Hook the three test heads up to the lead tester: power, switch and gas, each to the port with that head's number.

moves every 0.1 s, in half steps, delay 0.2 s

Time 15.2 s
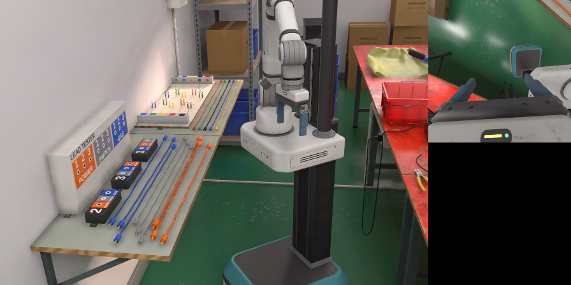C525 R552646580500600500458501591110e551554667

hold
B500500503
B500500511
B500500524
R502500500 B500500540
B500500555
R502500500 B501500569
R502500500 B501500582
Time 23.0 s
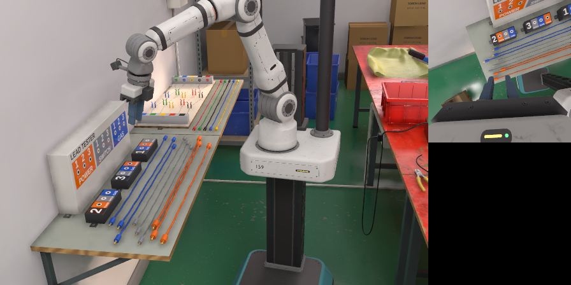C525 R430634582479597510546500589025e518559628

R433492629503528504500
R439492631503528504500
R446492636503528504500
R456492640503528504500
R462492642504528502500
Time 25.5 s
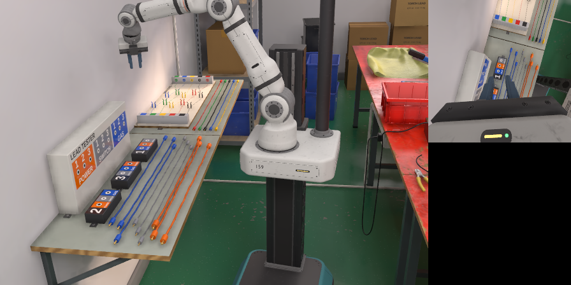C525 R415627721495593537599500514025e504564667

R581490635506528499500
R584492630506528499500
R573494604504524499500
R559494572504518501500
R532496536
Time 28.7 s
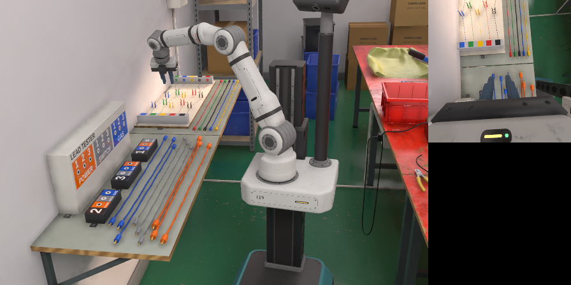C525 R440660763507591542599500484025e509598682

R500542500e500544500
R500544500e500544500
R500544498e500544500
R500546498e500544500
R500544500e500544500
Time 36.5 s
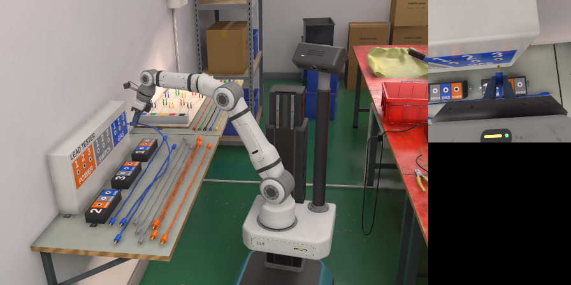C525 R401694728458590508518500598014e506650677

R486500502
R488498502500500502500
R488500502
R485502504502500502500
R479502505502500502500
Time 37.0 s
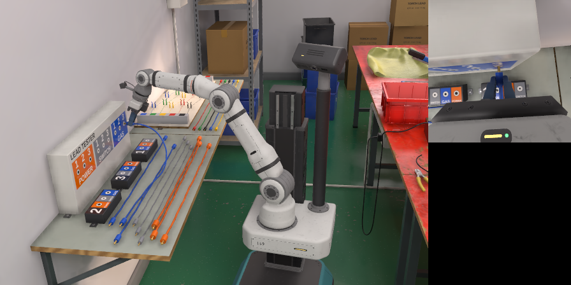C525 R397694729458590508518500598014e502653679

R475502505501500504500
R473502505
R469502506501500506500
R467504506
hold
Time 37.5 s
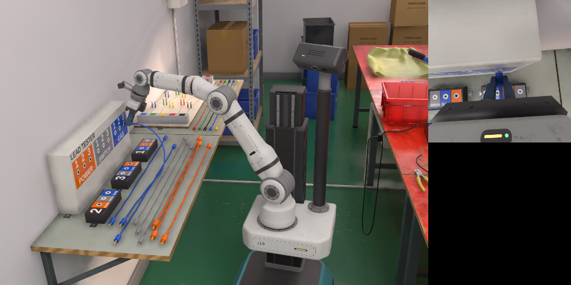C525 R395694729458590507518500598014e499655680

R475502505
R490502503501500504500
R504502501502500500500
R506500499
hold
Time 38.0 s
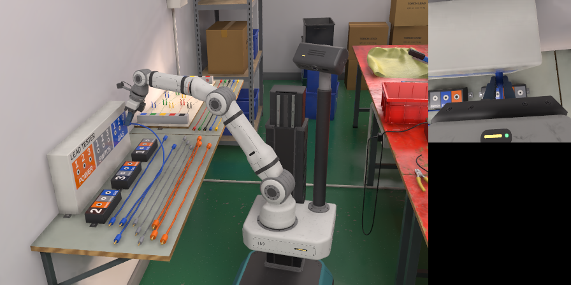C525 R394694729458590507518500598014e498656681

hold
R502498500500500500500
hold
hold
hold
R500500500
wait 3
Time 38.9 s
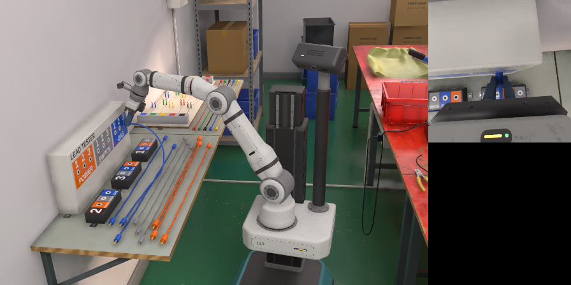C525 R394694729457590508518500598014e499655680

R500500500500500500511
hold
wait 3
R508486497
R521466495498500498500
R533444478498504498500
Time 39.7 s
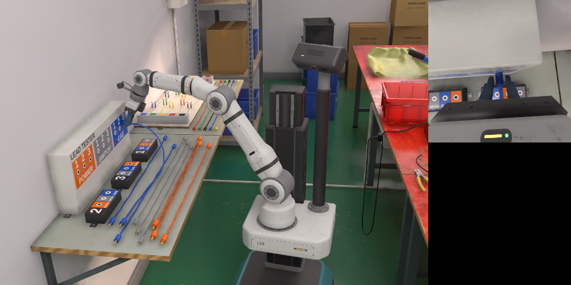C525 R394694729457590508518500598025e499655680

R538430453496506498500
R535440416491512493500
R524468388483522488500
R513496371478530483500
R511506364474534483500
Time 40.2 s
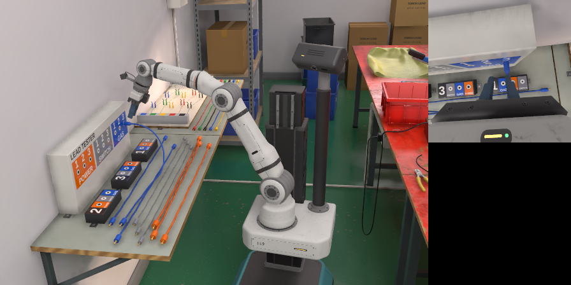C525 R402681720460591507522503597025e505650675

R509508366472538480500
R509510366469540478500
R507508364467542478500
R509508364465544477500
R509510364465546475500
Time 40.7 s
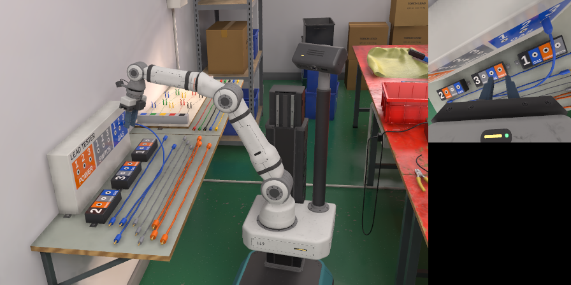C525 R404682686476597496552517584025e505648664

R509512364463548475500
R509512364463548475500
R509510364463548475500
R507514364463546475500
R507518364465546477500
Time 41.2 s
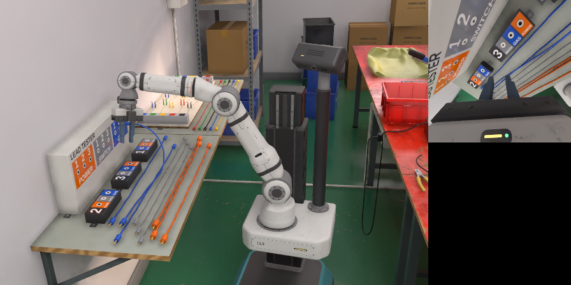C525 R407684652489596473584523549025e503648657

R509524366467544478500
R509532368468542480500
R506548376470538482500
R507566384474534485500
R506582408477528487500
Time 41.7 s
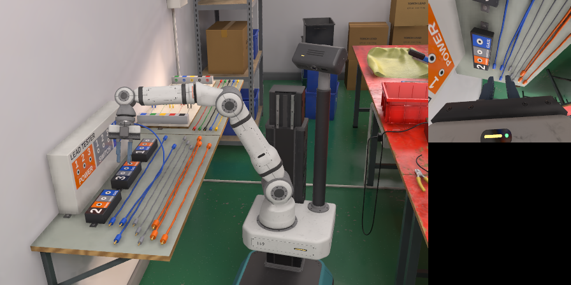C525 R409690618493586449599512506025e506646650

R504596440483522490500
R502592472489514495500
R499572490494506497500
R500542498
hold
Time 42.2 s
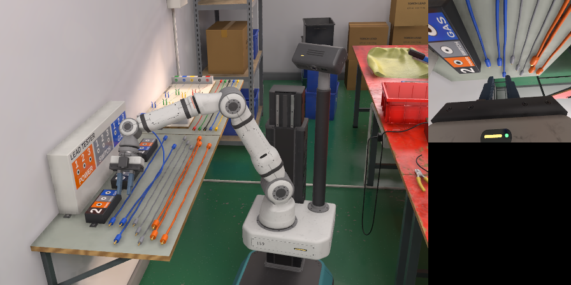C525 R411710598489577437599500483025e507646646

R500504500
hold
hold
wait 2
R496506481500502500497
R495516463500504500500
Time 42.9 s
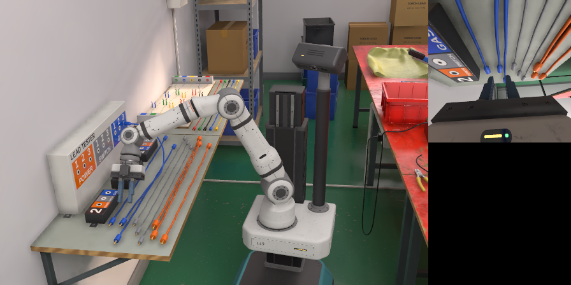C525 R411716597489577437598500483025e506647646

R492534451500504500500
R494544453500504502500
R496544469
R498536488
R498520500
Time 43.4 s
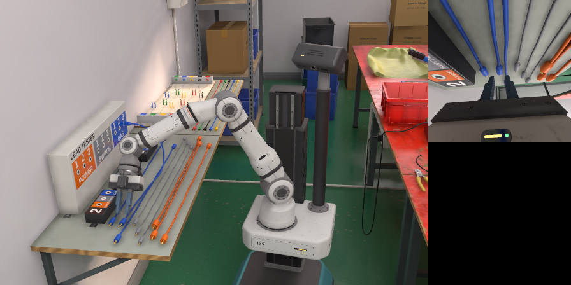C525 R409723588487577437598500480022e504648643

hold
R494500501
R485500504
R487504504
R496508501
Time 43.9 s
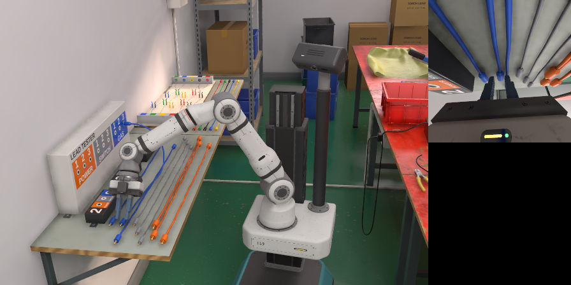C525 R408727587487577437598500480022e502649642

R500516500
R500520500
R500514500
R500508500
hold
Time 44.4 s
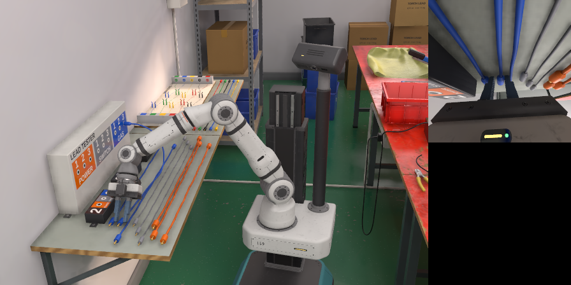C525 R407729588487576437598500480022e500650642

hold
hold
R500508500502500498478
hold
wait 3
R500508500500500500500
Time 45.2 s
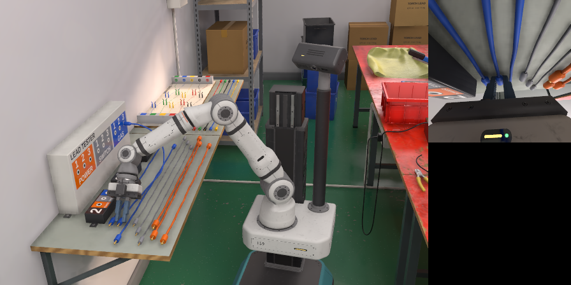C525 R407729588487576437598500480014e499650642

R500506500
R500500500
R499486504
R501466508500500502500
R502434516503498504500
R503404523509492507500
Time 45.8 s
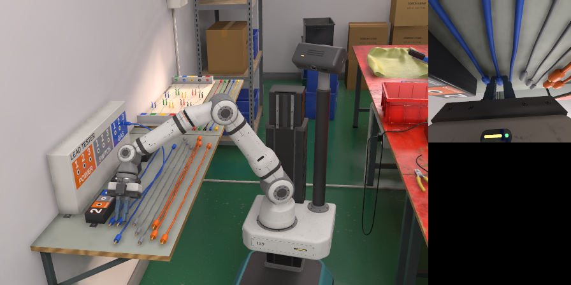C525 R407727588487576437598500480014e500650642

R502382531517484510500
R505372541526476517500
R509376558535470523500
R514386576541466527500
R518404593543464530500
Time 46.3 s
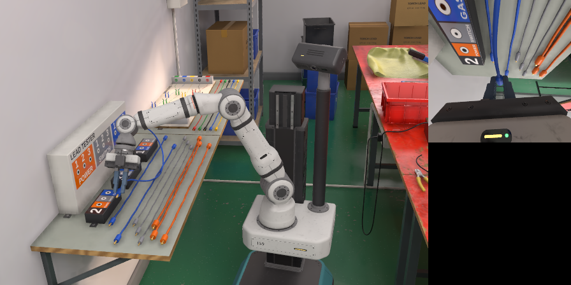C525 R408701596486583446599512493014e507646644

R523424604545462530500
R526442608549460530500
R528458609550458531500
R526468608548458532500
R518472609548460532500
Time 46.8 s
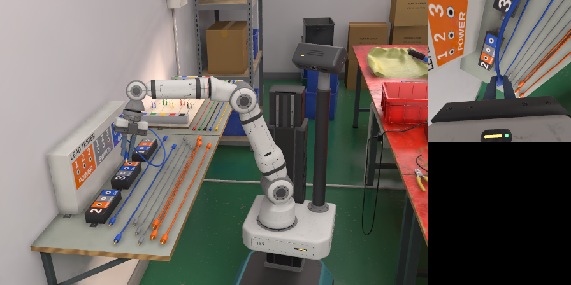C525 R413681618477593472590531529014e517642647

R506476610548460532500
R494480610549460530500
R478488610549460530500
R458496608548460532500
R443514601547460530500
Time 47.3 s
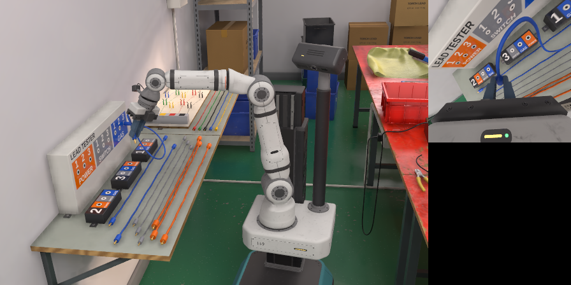C525 R416673648453588501559530575014e534638651

R436538593545464530500
R442570573539468527500
R455602551533472524500
R470618530524478517500
R482622514515488510500
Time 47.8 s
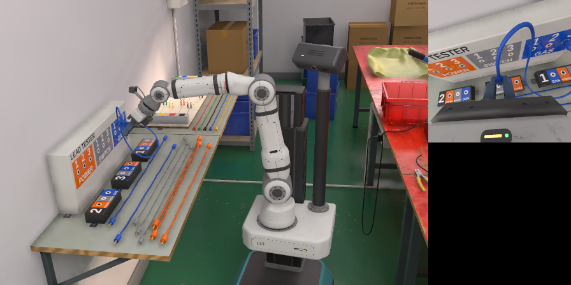C525 R402682671430570513526508596014e536637653

R491604505
R494578499
R496546499
R500522500
hold
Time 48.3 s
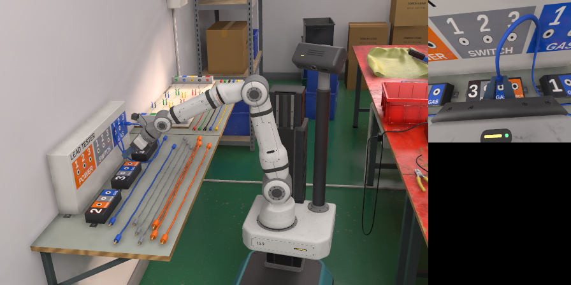C525 R398707674425564514518500598014e530638654

hold
hold
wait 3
R498510498
R498520498
R498522500
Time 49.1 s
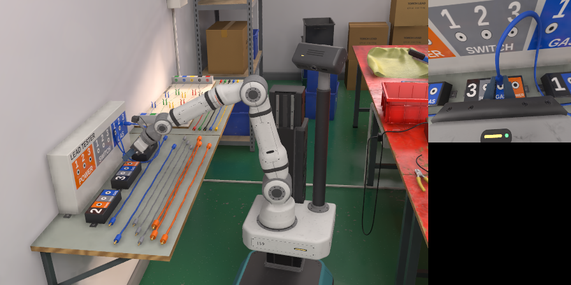C525 R398709674425564514519501598014e529639654

R500518500
R502514500
R500514500
R500512500
R500514500
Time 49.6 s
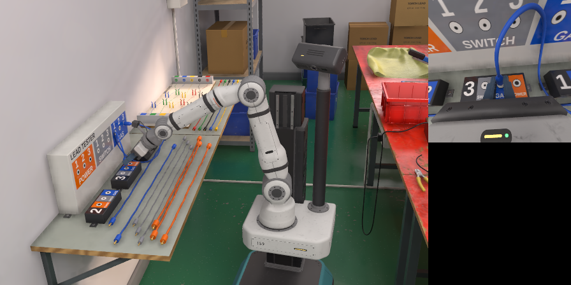C525 R398714674425564514518501598014e527639655

R500522498498500498500
R500528498499500496500
R498536498499500494500
R498540498499500492500
R498544498
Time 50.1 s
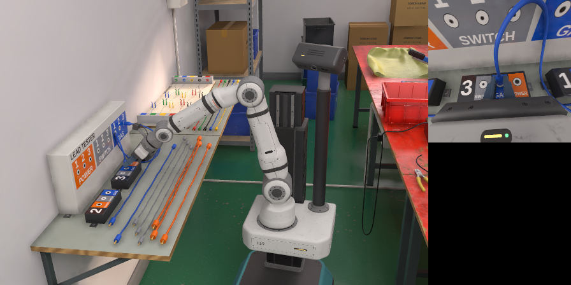C525 R398716674424564514519501598014e526639655

R498544498497500492500
R498546498497500490500
R498542498
R498520498499500492500
R500498498499500496500
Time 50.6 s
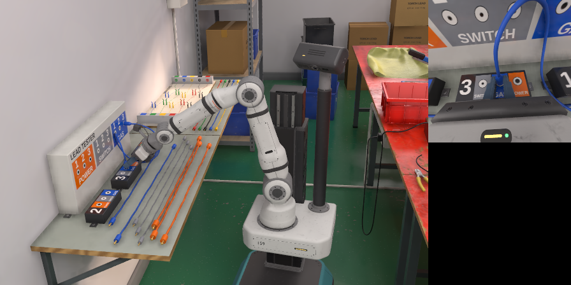C525 R398718674424563514518501598014e525639655

R500492498
hold
R500492498500500500500
hold
hold
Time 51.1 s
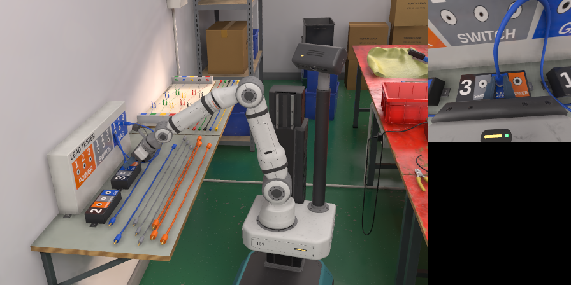C525 R398718674425565513518501598014e525640655

R500498500500500500500
hold
hold
hold
R500500500
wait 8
R500500500500500500511
hold
hold
hold
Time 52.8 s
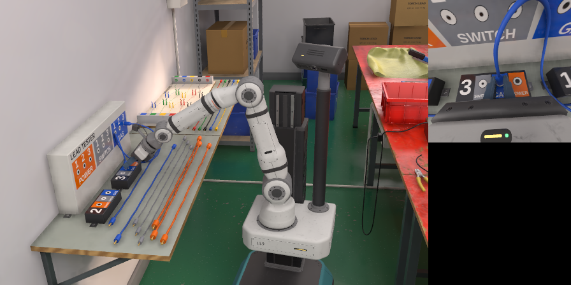C525 R398718674425565514518501598014e525640655

hold
hold
R508490497500500502500
R525472495
R547446496500502502500
R562424502498510500500
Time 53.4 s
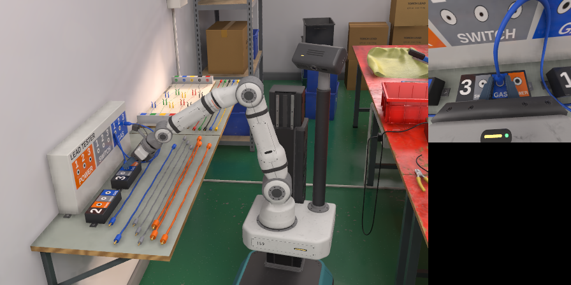C525 R398717674425565513518501598025e526639655

R564404516495522495500
R554390537489538493500
R544394562487552490500
R544412584485564488500
R546440601483568488500
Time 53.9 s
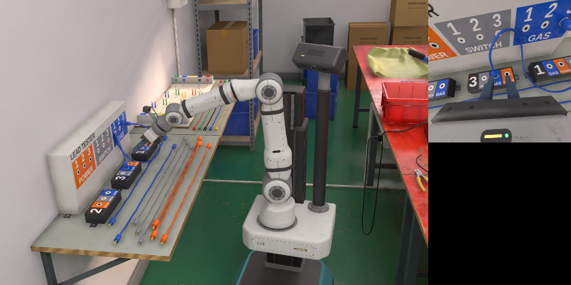C525 R412697677429567521532504595025e544637652

R548470609481570488500
R550494609482570486500
R550508609484570486500
R548520611484570486500
R550532611483570488500
